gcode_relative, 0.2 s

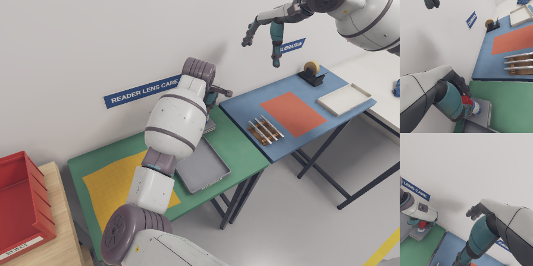R 651 -241 1204, 0 0 -100, 100 0 0, 119, tips 21 -14 152, 34 130 154, 9 130 155. L 699 -84 978, 2 2 -100, -64 77 0, 18, tips 22 -37 152, 33 -72 153, 8 -79 154. Base. Camera 190 332 1586, 51 -40 -76, -53 -84 8

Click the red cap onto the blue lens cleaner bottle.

T2 G91 G1 X0.5 Y0.0 Z0.4 A0.0 B0.0 C0.0 S3.6
T2 M100 (thumb) -0.7 9.8 4.1
T2 M100 (index) 1.1 -4.2 2.2
T2 M100 (middle) 0.4 -4.3 2.3
